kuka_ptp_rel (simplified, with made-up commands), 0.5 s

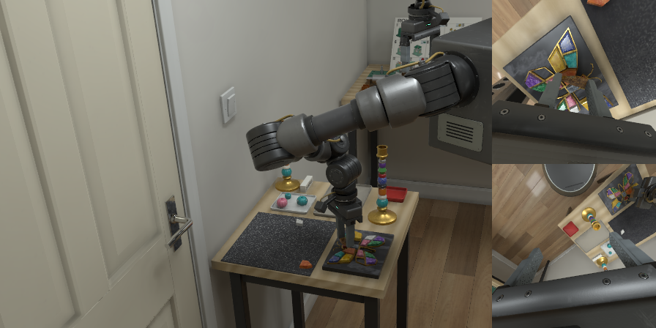R joints 133 8 -86 126 -69 39 -143, 315 -31 485, 0 0 -100, 0 100 0, 110. L joints 66 45 -108 127 -71 -34 61, 317 278 59, 1 0 -100, 95 -31 1, 40. Torso joints 854. Camera -698 1339 989, 73 -54 -42, -62 -78 -9

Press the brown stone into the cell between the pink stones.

R: PTP_REL {A1 0.00, A2 -0.18, A3 0.01, A4 -0.07, A5 0.01, A6 -0.03, A7 0.09}
L: PTP_REL {A1 -0.61, A2 -9.60, A3 -6.19, A4 2.44, A5 -0.67, A6 -5.02, A7 52.43}
L: GRIP(34.2)
